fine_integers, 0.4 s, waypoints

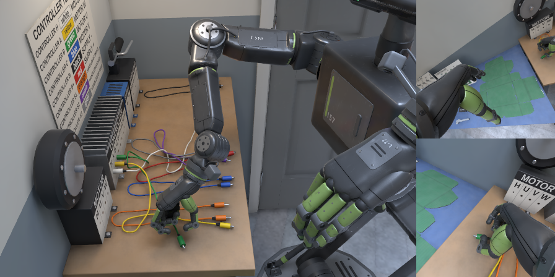R 517 47 898, 3 41 -91, 100 -7 0, 16, tips 17 25 106, 17 69 107, 6 43 74, -10 40 66, -22 39 60. L 329 335 1232, 0 0 -100, -100 0 0, 96, tips 15 12 123, 21 -106 124, 4 -106 125, -13 -107 122, -28 -104 102. Base. Camera 579 612 1634, -19 -76 -63, -96 26 -2
51664,4654,89769,-20652,-19179,-4532,1566,1712,2540,10614,1718,6894,10745,635,4317,7402,-990,4024,6569,-2159,3885,5955,32904,33454,123201,22202,-22184,21,9600,1502,1201,12308,2111,-10568,12423,400,-10622,12529,-1256,-10689,12155,-2816,-10438,10222,0,0,0

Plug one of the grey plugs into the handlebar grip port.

51386,3314,91650,-20840,-19010,-4547,934,1712,2940,10614,1718,6394,10745,637,4355,7351,-992,4032,6576,-2102,3916,5957,32939,33447,123188,22198,-22183,24,9600,1500,1195,12310,2112,-10563,12425,400,-10617,12531,-1257,-10692,12153,-2816,-10435,10223,2,-11,-1
